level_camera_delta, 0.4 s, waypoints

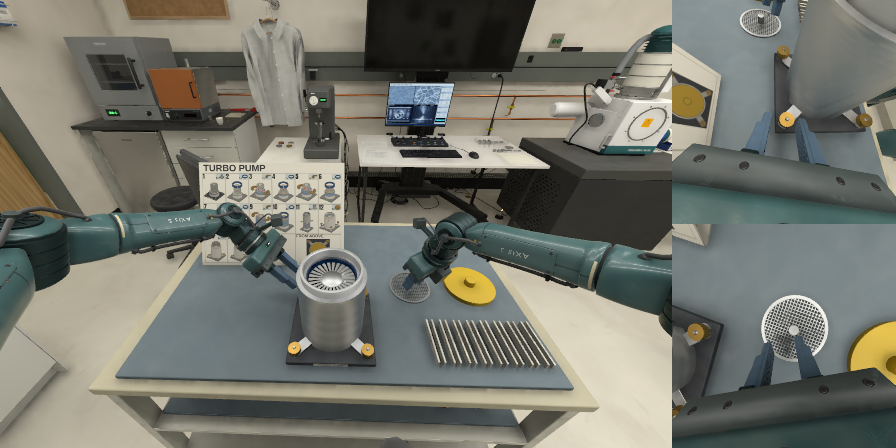R 196 487 451, -18 95 25, 85 2 52, 30. L -99 463 444, 69 71 -15, -22 1 -97, 34. Base. Head 11 34. Camera 548, 0 57 82, 100 0 0

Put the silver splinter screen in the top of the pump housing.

R503502526497504496499 L500500500 B500500500
